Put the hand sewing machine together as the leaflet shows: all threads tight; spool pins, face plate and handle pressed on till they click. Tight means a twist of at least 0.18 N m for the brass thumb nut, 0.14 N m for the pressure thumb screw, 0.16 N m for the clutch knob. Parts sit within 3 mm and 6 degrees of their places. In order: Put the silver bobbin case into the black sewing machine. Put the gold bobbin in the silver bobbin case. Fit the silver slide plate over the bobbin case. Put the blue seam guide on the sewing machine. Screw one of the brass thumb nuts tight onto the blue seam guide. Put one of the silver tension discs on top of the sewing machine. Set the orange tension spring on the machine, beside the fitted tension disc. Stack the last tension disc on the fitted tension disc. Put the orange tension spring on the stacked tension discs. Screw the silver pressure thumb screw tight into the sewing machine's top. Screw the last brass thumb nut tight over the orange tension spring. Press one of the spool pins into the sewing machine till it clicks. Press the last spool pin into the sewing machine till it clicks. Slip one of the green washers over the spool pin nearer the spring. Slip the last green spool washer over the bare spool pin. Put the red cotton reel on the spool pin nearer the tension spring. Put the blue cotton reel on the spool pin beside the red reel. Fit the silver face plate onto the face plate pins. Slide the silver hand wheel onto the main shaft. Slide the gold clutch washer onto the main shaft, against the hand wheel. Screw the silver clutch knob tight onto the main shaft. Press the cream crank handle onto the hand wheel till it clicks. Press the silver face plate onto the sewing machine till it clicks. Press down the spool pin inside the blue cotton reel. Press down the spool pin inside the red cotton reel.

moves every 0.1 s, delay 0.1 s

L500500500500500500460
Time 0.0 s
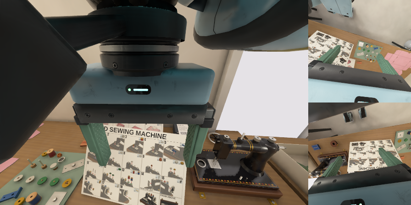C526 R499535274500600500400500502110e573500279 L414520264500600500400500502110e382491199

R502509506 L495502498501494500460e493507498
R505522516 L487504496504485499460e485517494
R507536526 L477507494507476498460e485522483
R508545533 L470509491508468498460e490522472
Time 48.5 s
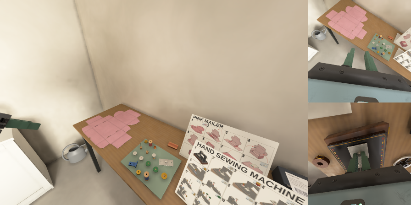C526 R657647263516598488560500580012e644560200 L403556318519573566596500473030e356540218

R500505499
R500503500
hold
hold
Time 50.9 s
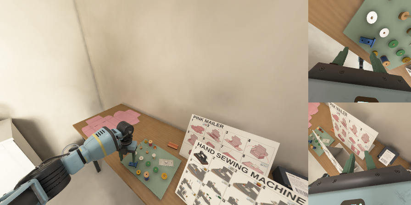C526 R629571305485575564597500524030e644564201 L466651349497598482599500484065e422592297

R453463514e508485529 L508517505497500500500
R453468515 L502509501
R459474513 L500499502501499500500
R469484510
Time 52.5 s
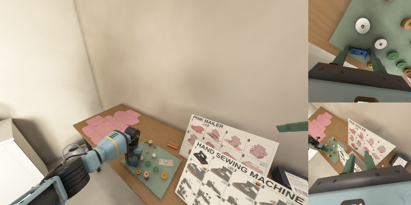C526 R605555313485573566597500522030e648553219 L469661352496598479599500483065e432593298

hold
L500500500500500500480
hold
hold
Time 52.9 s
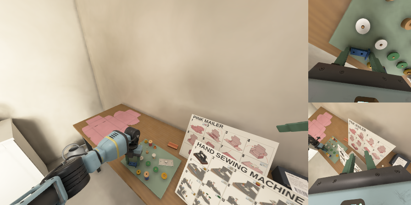C526 R605555313485573566597500522030e648553219 L469661352496598479599500483051e432593298

hold
hold
L500500500500500500493
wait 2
L500490499500503499500
L498479497501507499500
L495468490502514498500
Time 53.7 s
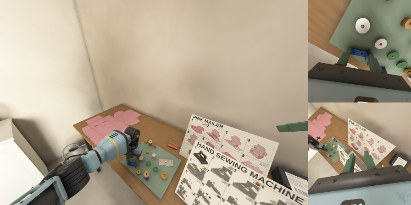C526 R605555313485573566597500522030e647553219 L469658351496598480598499480051e428592298

L492461482502521497500
L491454475502523496500
L492448471502522497500e459479496
L494446468502518498500e461463500
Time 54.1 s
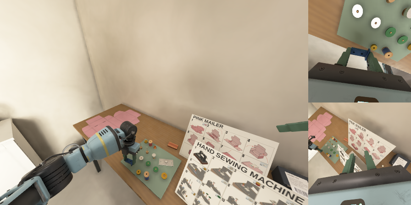C526 R605555313485573566597500522030e648553219 L466640343496599485587497452051e411587296

L496446466501514498500e465452502
L497447465500512499500e471452502
L498448466500512499500e478455501
L498447467500515499500e482455498
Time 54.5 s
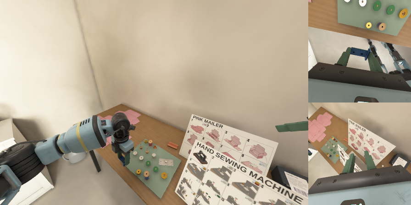C526 R605555313485573566597500522030e648553219 L464617328494599490575497434051e398567297

L498448469500517499500e485456496
R500500500 L498457474501516499500e489463496
L498471481500513499500e492477496
L499484491500507499500
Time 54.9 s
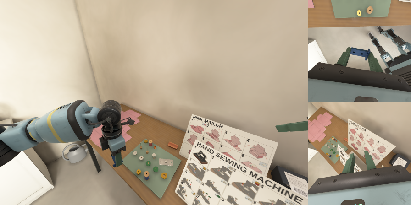C526 R605555314485573566597500522030e648553220 L462598316494600493557498418051e392552295

L500494498500502500500
hold
hold
hold
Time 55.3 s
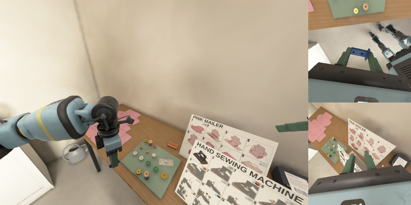C526 R605555314485573566597500522030e648553219 L462595314493600493554497416051e392551295

B500498496
B499496489
B497492480
B496489472
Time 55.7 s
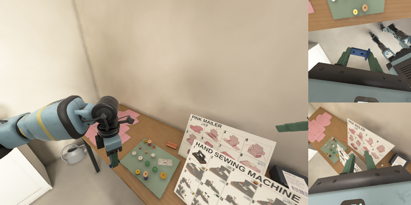C526 R605555313485573566597500522030e649553217 L462595314494600493554497416051e394551296

B495486464
B494483456
B493480450
B493478444
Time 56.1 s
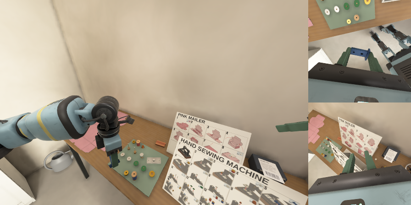C526 R605555313485573566597500522030e648553219 L462595314494600493554497416051e393551295

B492476438
B491474433
B490472429
B489471426
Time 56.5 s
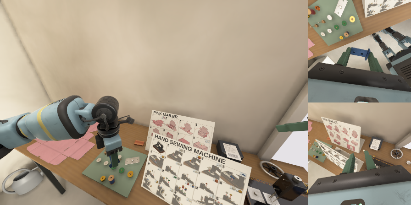C526 R605555313485573566597500522030e649553214 L462595314493600493554497416051e396551297

B488470423
B488469420
B488469419
B488469420
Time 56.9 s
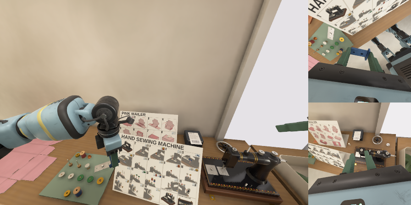C526 R605555313485573566597500522030e649553214 L462595314493600493554497416051e396551298

B488469420
B489470421
B489471423
B490472427
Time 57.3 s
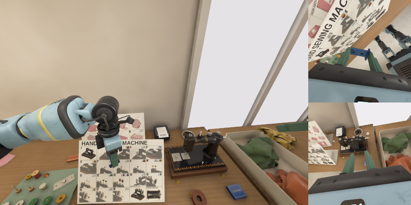C526 R605555314484573566597500522030e649553214 L462595314493599493554497416051e396551298

B490473431
B491474435
B492477441
B493480447
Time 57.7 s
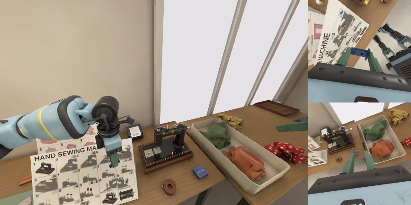C526 R605555314484573566597500522030e648553216 L462595314493600493554497416051e395551297

B493482453
B495484460
B496487468
B497491476
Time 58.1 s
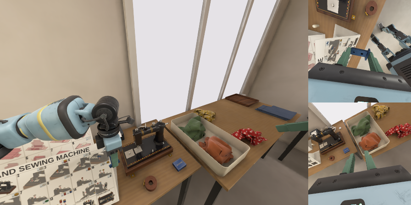C526 R605555314484573566597500522030e648553218 L462595315493600493554497416051e394551296

B498494483
B499497492
hold
hold
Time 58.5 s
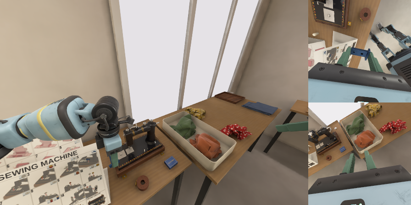C526 R605555314485573566597500522030e647553220 L462595314493600493554497416051e392551295

hold
hold
hold
L504507510501508500500
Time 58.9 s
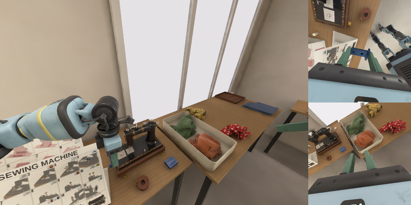C526 R605555314485573566597500522030e648553219 L462595314494600493554497416051e392551295

L509516522501517499500
L514525532502525499500
L518532537503531500500
L521535539503534500500
